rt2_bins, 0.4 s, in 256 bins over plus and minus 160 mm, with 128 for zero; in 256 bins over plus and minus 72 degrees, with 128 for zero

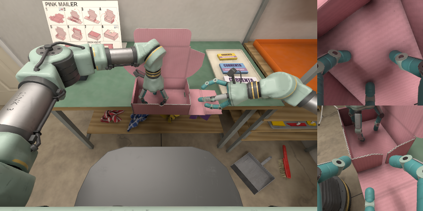R 477 -189 93, 27 81 -52, 69 -54 -48, 69, tips 0 -43 146, 37 21 147, -37 21 147. L 531 20 18, -1 0 -100, 100 -4 -1, 69, tips 0 43 147, 37 -21 147, -37 -21 147. Base. Head 0 52. Camera 98 -1 526, 61 0 -79, 0 -100 0

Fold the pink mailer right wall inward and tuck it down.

0 107 74 106 143 136 105 131 128 128 128 128 128 128 128 128 128 128 128 128 128 128 128 118 128 128 128 128 128 128 128 128 128 128 128 128 128 128
